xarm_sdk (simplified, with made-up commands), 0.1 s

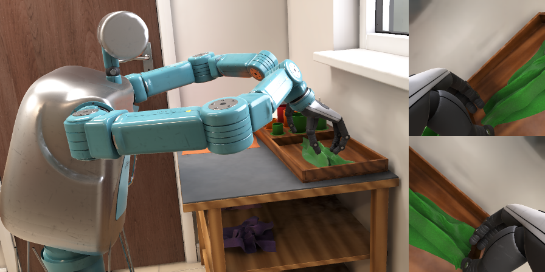R 709 -112 70, 0 0 -100, 100 -1 0, 25, tips 16 29 124, 21 67 125, 4 70 125. L 704 91 72, 0 0 -100, -100 -7 0, 30, tips 15 -25 124, 21 -68 125, 4 -71 125. Base. Camera 359 -1169 442, 4 96 -28, 99 -7 -9
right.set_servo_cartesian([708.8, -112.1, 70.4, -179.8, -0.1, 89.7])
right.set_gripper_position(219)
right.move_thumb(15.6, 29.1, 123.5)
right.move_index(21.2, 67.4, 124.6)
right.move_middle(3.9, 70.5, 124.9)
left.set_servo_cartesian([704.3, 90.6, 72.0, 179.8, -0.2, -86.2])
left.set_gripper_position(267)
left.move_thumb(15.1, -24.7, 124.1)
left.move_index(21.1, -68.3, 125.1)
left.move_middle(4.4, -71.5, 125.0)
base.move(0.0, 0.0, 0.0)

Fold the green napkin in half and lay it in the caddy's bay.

right.set_servo_cartesian([712.9, -112.7, 58.3, -180.3, 0.0, 87.5])
right.set_gripper_position(155)
right.move_thumb(15.7, 31.5, 123.1)
right.move_index(21.2, 64.6, 124.5)
right.move_middle(3.9, 67.0, 124.8)
left.set_servo_cartesian([711.5, 96.2, 63.0, 180.1, 0.1, -85.9])
left.set_gripper_position(236)
left.move_thumb(14.8, -25.5, 124.7)
left.move_index(21.1, -67.2, 125.3)
left.move_middle(4.4, -67.6, 125.4)
